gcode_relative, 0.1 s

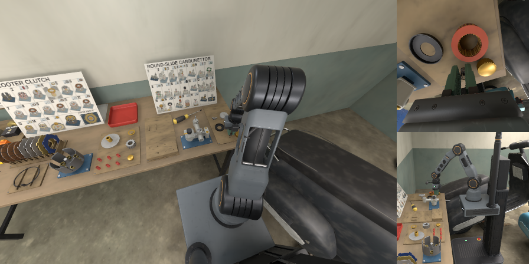R 400 -167 31, 0 0 -100, -29 -96 0, 12. Base. Head -17 54. Camera 10 145 650, 57 -17 -80, -29 -96 0

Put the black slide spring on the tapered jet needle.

G91 G1 X0.3 Y1.0 Z6.1 A0.0 B0.0 C0.0 S0.0
